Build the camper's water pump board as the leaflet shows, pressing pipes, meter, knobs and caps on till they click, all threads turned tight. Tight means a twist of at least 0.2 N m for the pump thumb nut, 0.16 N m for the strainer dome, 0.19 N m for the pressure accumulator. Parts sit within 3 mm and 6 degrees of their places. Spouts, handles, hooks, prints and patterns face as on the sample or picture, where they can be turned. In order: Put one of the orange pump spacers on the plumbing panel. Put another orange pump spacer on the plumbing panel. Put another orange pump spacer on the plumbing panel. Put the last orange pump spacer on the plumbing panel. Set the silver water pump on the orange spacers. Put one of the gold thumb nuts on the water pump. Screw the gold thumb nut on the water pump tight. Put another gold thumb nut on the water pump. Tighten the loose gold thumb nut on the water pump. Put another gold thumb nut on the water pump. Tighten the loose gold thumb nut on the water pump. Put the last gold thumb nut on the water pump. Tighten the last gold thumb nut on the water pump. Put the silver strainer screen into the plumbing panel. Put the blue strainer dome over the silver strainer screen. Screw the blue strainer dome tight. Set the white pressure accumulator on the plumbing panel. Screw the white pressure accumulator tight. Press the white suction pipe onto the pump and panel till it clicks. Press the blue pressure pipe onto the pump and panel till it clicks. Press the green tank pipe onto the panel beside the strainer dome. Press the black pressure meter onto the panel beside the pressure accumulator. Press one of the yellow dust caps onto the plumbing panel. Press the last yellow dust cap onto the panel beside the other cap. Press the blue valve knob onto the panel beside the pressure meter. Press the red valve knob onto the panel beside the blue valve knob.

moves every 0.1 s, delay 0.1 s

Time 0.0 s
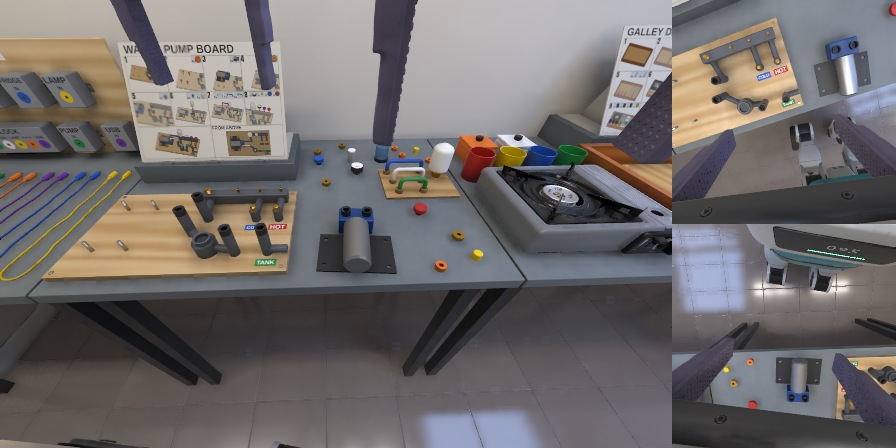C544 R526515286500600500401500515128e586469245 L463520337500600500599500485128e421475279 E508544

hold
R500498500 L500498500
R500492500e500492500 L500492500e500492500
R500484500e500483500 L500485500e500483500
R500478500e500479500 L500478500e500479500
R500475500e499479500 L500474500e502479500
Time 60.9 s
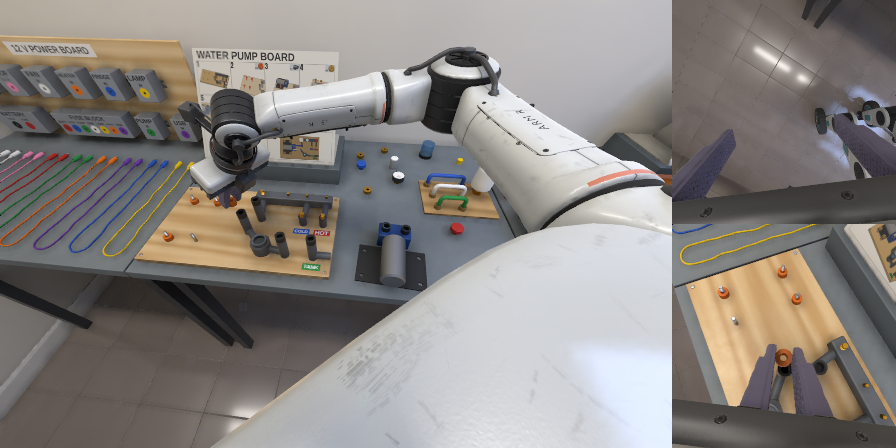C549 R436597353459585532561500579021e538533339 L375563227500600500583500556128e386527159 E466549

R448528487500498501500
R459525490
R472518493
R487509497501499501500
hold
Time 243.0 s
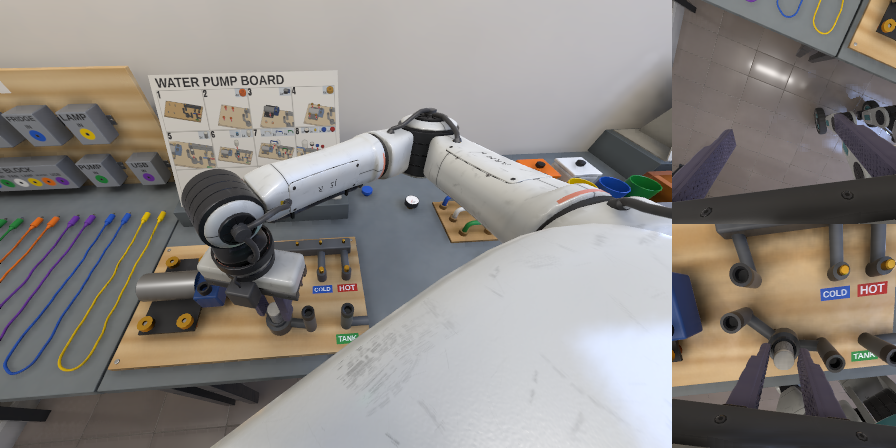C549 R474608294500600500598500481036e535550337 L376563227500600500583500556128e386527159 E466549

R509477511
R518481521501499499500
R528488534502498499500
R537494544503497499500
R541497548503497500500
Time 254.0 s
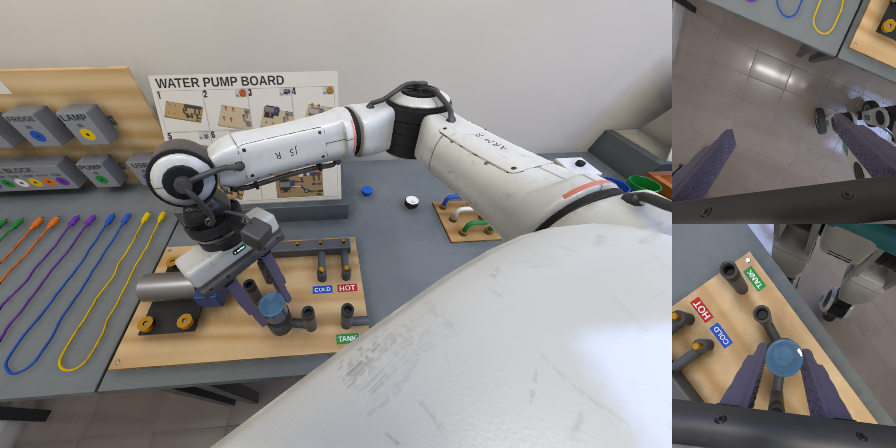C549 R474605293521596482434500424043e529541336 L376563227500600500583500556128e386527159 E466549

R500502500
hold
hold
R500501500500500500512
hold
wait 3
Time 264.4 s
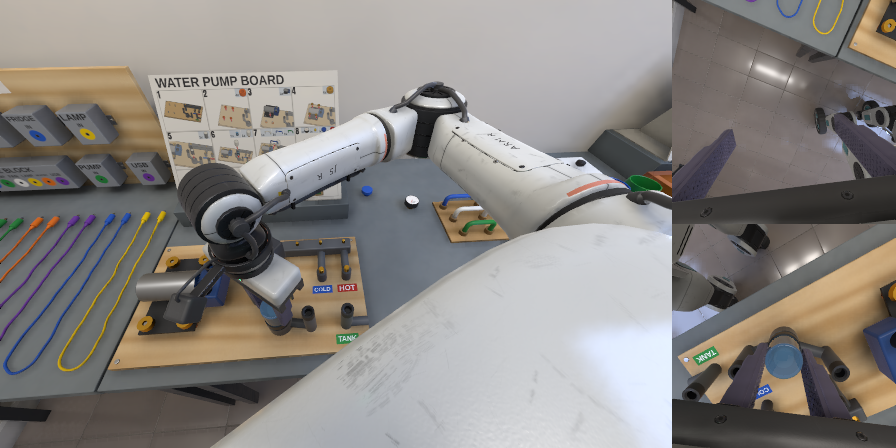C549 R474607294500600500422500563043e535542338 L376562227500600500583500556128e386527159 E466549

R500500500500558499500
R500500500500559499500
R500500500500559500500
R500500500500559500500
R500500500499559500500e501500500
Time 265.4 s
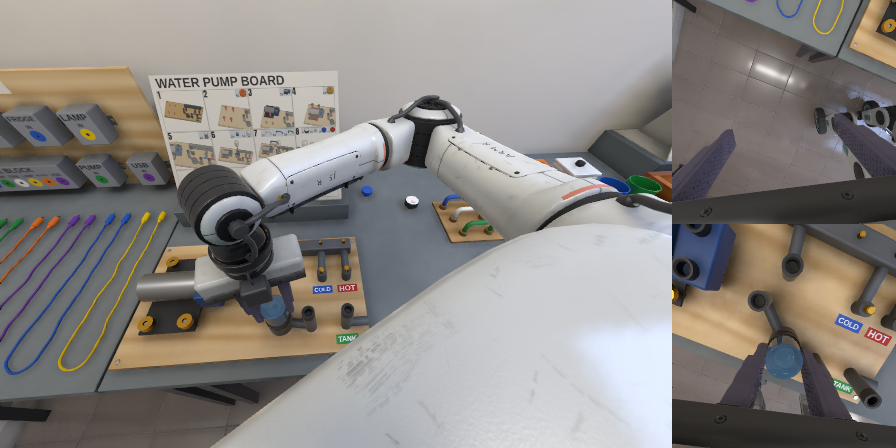C549 R474608294500600500598500521043e535546337 L376563227500600500583500556128e386527159 E466549

R500500500500558500500
R500500500500555500510
R500500500500534500509
R500500500500511500500
hold
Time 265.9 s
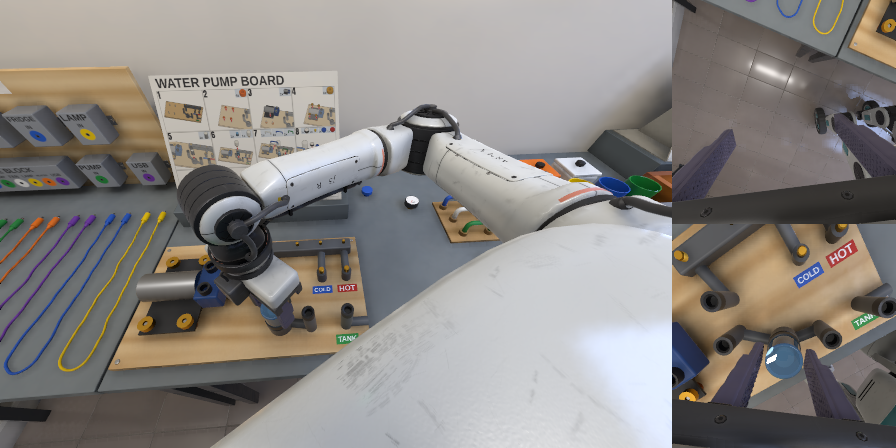C549 R474608294500600500580500440053e535549337 L376563227500600500583500556128e386527159 E466549

hold
R500500500500500500500
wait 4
R500500500500475500500
R500500500500450500500
R500500500500442500500
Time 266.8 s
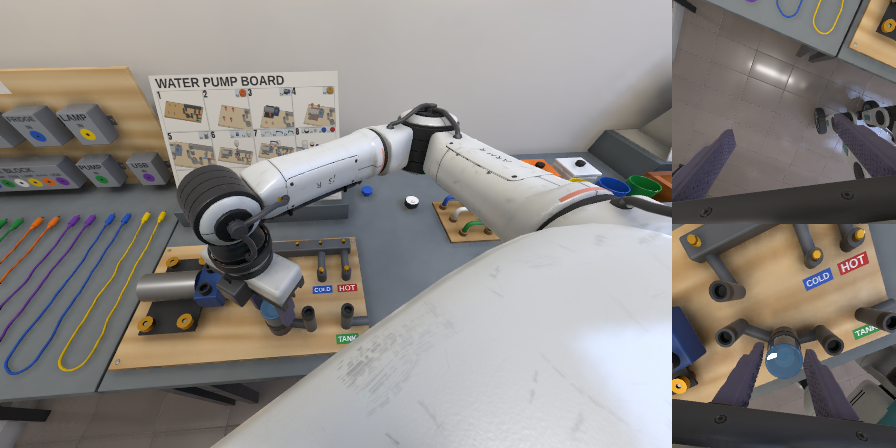C549 R474608294500600500593500463052e534548337 L376563227500600500583500556128e386527159 E466549

R500500500499442500500
R500500500499442500500
R500500500500441500500
R500500500500441501500
R500500500500442501500
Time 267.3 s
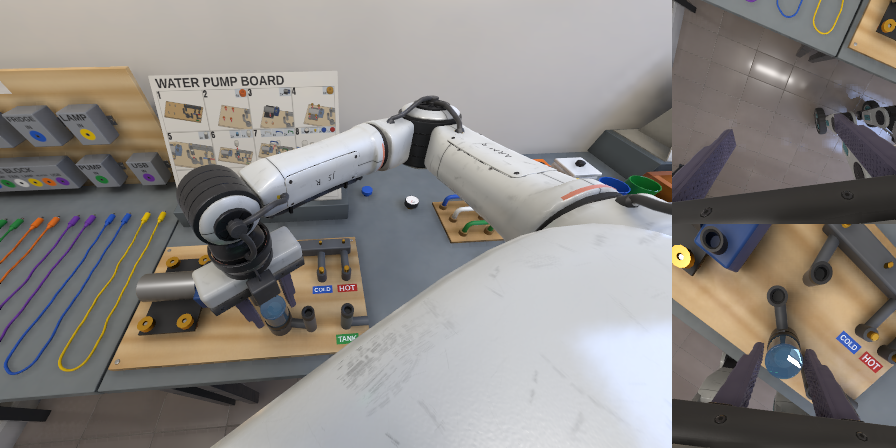C549 R474608294500600500574500568052e534546337 L376563227500600500583500556128e386527159 E466549

R500500500500442500500
R500500500500441500500e500493501
R500500500500441500500
R500500500500442500500
R500500499500442500500
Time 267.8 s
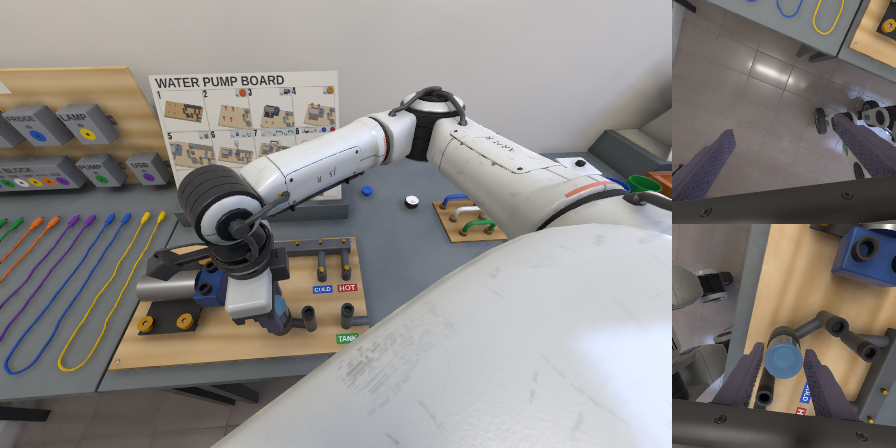C549 R474608294500600500471500596052e535543338 L376563227500600500583500556128e386527159 E466549

R500500500500441500500
R500500500499441500500
R500500500500442500500
R500500500500442500500
R500500500500441500500
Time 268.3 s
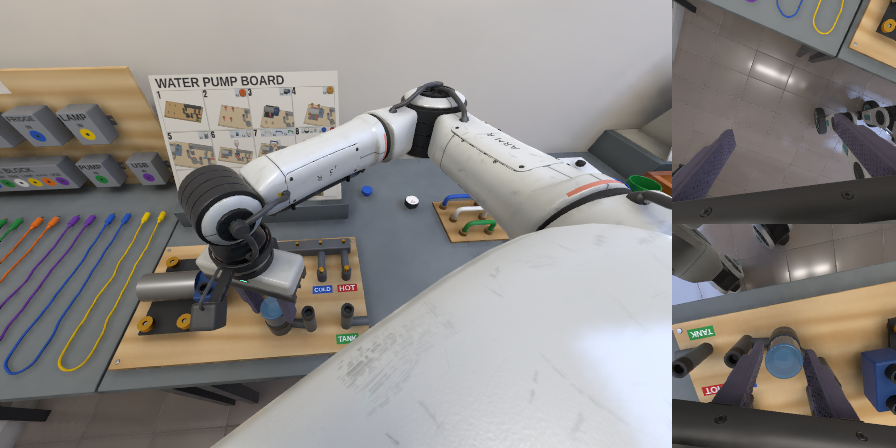C549 R474608294500600500401500515052e535542338 L376563227500600500583500556128e386527159 E466549

R500500500500441500500
R500500500500442500500
R500500500500442500500
R500500500500446500494
R500500500500466500500
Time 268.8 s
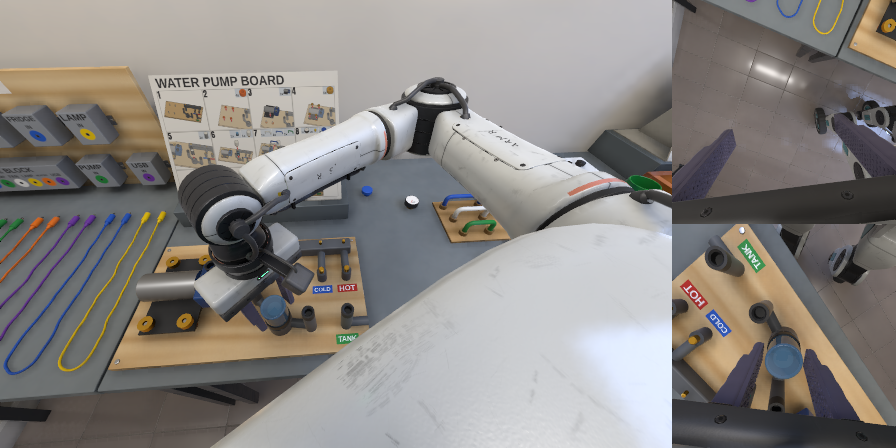C549 R474608294500600500443500418052e535540338 L376563227500600500583500556128e386527159 E466549

hold
hold
R500500500500500500494
hold
R500500500500500500494
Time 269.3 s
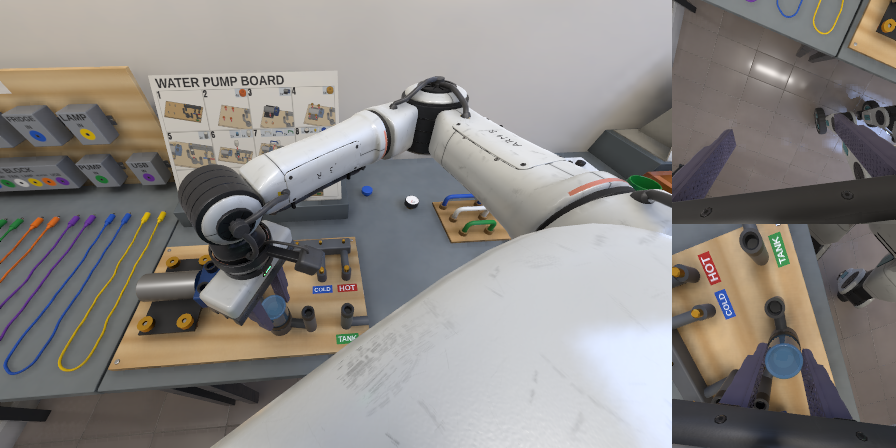C549 R474608294500600500460500408043e535540338 L376563227500600500583500556128e386527159 E466549

hold
R500500500500504500500e498496499
R500500500500525500500
R500500500500547500500
R500500500500557500500
R500500500500558500500
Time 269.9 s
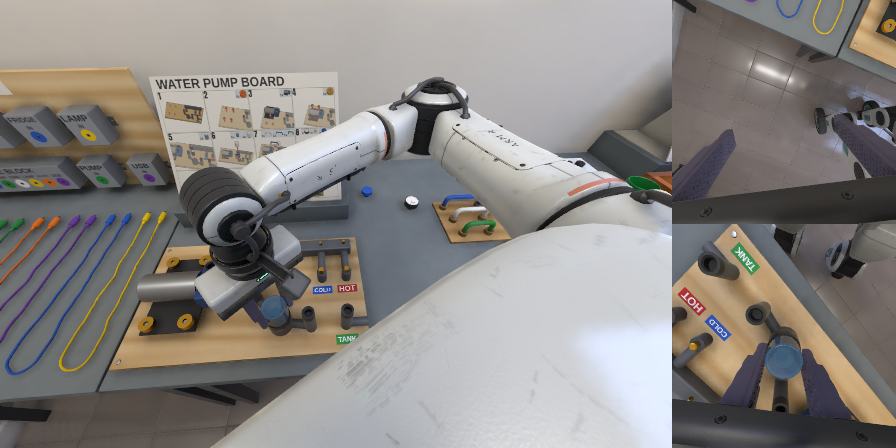C549 R474608294500600500422500437043e535540338 L376563227500600500583500556128e386527159 E466549

R500500500500558500500
R500500500500559500500
R500500500500559500500
R500500500500559500500e498500499
R500500500500559500500
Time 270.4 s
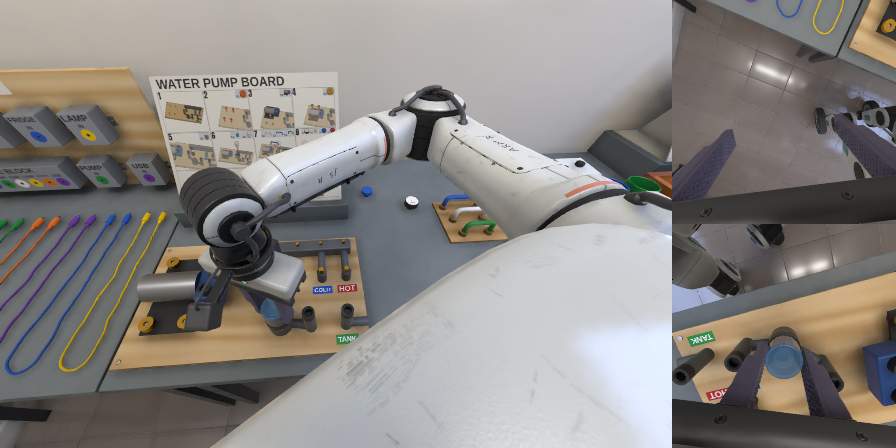C549 R474608294500600500410500544043e535543338 L376563227500600500583500556128e386527159 E466549

R500500500500558500500
R500500500500558500500
R500500500500559500500
R500500500500559500500
R500500500500558500500
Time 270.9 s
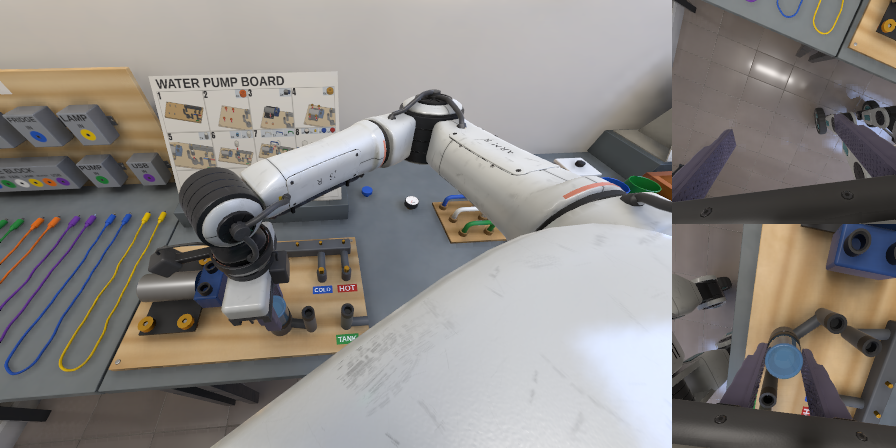C549 R474608294500600500501500600043e535544337 L376563227500600500583500556128e386527159 E466549

R500500500500558500500e500501500
R500500500500559500500
R500500500500559500500
R500500500500558500500
R500500500500558500500
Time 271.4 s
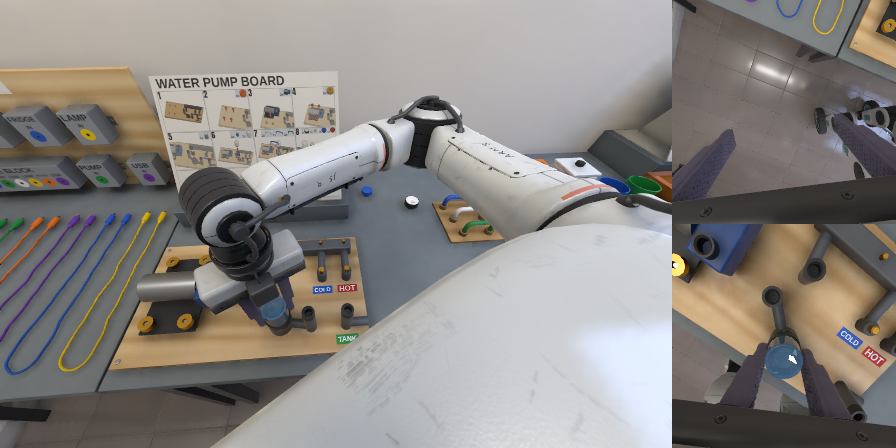C549 R474608294500600500590500543043e535546337 L376563227500600500583500556128e386527159 E466549

R500500500500559500500
R500500500500559500500
R500499500500554500510
R500499500500534500509
hold
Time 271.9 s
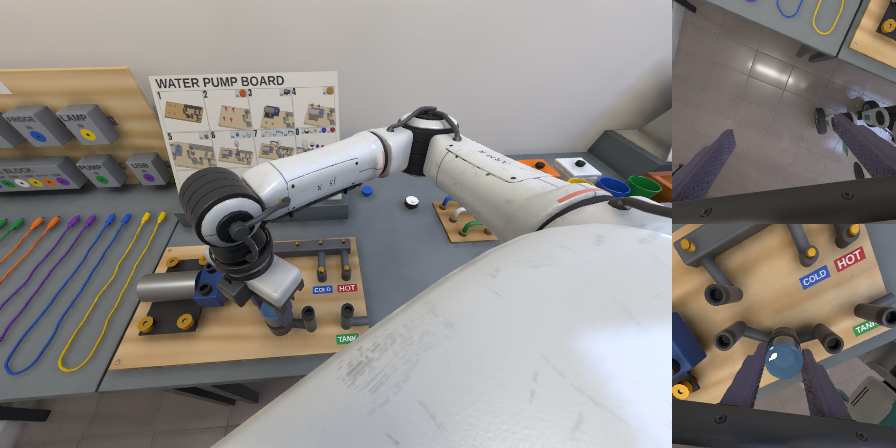C549 R474608294500600500582500443043e535549337 L376563227500600500583500556128e386527159 E466549

hold
hold
hold
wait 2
R500501500500475500500
R500501500500451500500
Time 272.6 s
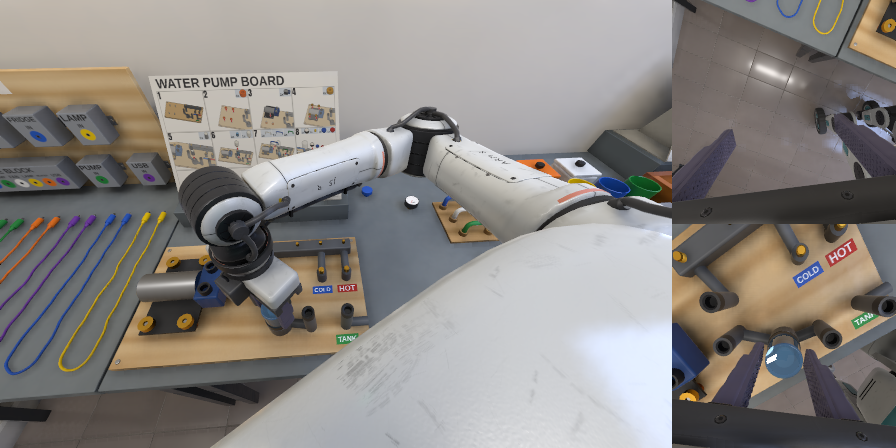C549 R474608294500600500580500440052e535550337 L376563227500600500583500556128e386527159 E466549

R500500500500443500500e500490502
R500499500500442500500
R500500500500442500500
R500500500499441500500
R500500500499441500500
